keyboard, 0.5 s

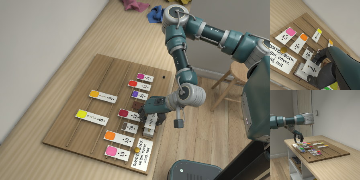R 116 726 473, 1 100 5, -96 0 27, 35, tips 16 21 124, 23 71 125, 6 71 125, -10 42 56, -22 42 51. Base. Camera 815, 6 75 65, 100 -7 0

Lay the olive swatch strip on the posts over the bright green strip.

> f5 x15 thumb -2 0 0
